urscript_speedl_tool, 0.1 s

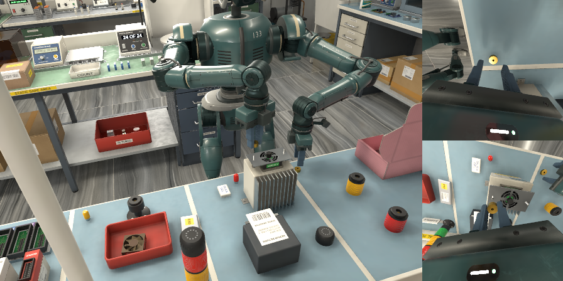R 99 521 766, -1 100 0, 79 0 61, 21. L 278 700 908, 1 100 0, -1 0 -100, 41. Base. Camera 756, -3 55 83, 100 5 0

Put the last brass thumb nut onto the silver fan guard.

speedl(in_tool([0.005, 0.001, 0.065, 0.00, 0.00, -0.48]), a=5) # right
rq_move(255) # right
speedl(in_tool([0.001, 0.011, 0.081, 0.00, 0.00, 0.00]), a=5) # left
rq_move(180) # left
set_base([0.000, 0.000, 0.00])
